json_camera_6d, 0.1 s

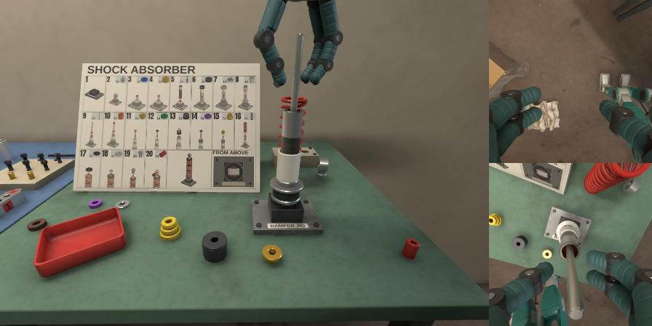R 74 -128 320, 4 90 43, 93 -20 32, 34, tips 0 -27 146, 12 25 147, -12 24 147. L -473 87 -267, 0 91 42, 70 -30 65, 60, tips 0 39 145, 12 -38 146, -12 -38 146. Base. Head -46 25. Camera 275, 0 -91 -42
{"right": {"position": [0.074, -0.128, 0.320], "rotation": [-0.377, -0.384, 0.843, 0.925, -0.196, 0.325], "gripper": 0.034, "thumb": [0.000, -0.027, 0.146], "index": [0.012, 0.025, 0.147], "middle": [-0.012, 0.024, 0.147]}, "left": {"position": [-0.473, 0.087, -0.267], "rotation": [-0.715, -0.292, 0.635, 0.699, -0.298, 0.650], "gripper": 0.060, "thumb": [0.000, 0.039, 0.145], "index": [0.012, -0.038, 0.146], "middle": [-0.012, -0.038, 0.146]}, "base": [0.000, 0.000, 0.000], "head": [-0.798, 0.431]}

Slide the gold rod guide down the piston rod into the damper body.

{"right": {"position": [0.073, -0.172, 0.299], "rotation": [-0.373, -0.384, 0.844, 0.927, -0.195, 0.321], "gripper": 0.048, "thumb": [0.000, -0.034, 0.145], "index": [0.012, 0.031, 0.147], "middle": [-0.012, 0.032, 0.146]}, "left": {"position": [-0.473, 0.087, -0.267], "rotation": [-0.715, -0.292, 0.635, 0.699, -0.298, 0.650], "gripper": 0.060, "thumb": [0.000, 0.039, 0.145], "index": [0.012, -0.038, 0.146], "middle": [-0.012, -0.038, 0.146]}, "base": [0.000, 0.000, 0.000], "head": [-0.798, 0.431]}
